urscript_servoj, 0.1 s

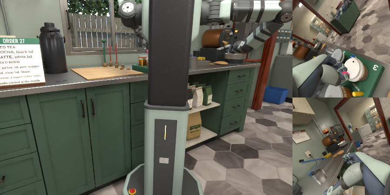R joints 80 108 49 130 -40 11 -33, 416 -378 1091, 76 63 -18, 64 -77 0, 81, tips 13 -16 101, 18 94 102, 3 95 103, -11 95 99. L joints 149 17 -5 123 -25 -13 -71, 429 158 1079, 1 0 -100, -42 91 0, 7, tips 13 -28 104, 20 -47 105, 5 -48 106, -8 -35 48. Torso joints 839. Base. Camera -902 2 1131, 95 12 -30, 12 -99 1
servoj([1.3973, 1.8840, 0.8627, 2.2774, -0.7055, 0.1916, -0.5680]) # right
rq_move(0) # right
set_thumb([0.013, -0.016, 0.101]) # right
set_index([0.018, 0.094, 0.102]) # right
set_middle([0.003, 0.095, 0.103]) # right
set_ring([-0.011, 0.095, 0.099]) # right
servoj([2.5920, 0.2920, -0.0796, 2.1525, -0.4403, -0.2309, -1.2373]) # left
rq_move(234) # left
set_thumb([0.013, -0.028, 0.104]) # left
set_index([0.020, -0.047, 0.105]) # left
set_middle([0.005, -0.048, 0.106]) # left
set_ring([-0.008, -0.035, 0.048]) # left
set_torso([0.839])
set_base([0.000, 0.000, 0.0000])

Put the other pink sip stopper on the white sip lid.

rq_move(1) # right
set_thumb([0.013, -0.015, 0.101]) # right
set_index([0.018, 0.095, 0.101]) # right
servoj([2.5514, 0.2302, 0.0080, 2.1454, -0.4537, -0.2384, -1.2518]) # left
rq_move(255) # left
set_thumb([0.013, -0.036, 0.102]) # left
set_index([0.019, -0.043, 0.104]) # left
set_middle([0.005, -0.043, 0.104]) # left
set_base([0.000, 0.000, 0.0001])
